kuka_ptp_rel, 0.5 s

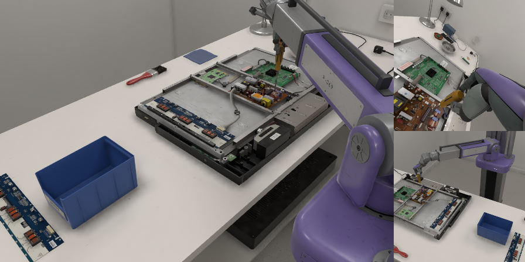R joints 33 96 173 -31 -77 61, 609 -461 1049, 1 2 -100, -4 -100 -2, 2, tips 16 31 121, 16 63 122, 7 32 70, -8 29 65, -17 31 57. Torso joints 689. Camera -45 626 1596, 57 -56 -59, -71 -70 -2

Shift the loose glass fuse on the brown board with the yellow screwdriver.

GRIP(0.0)
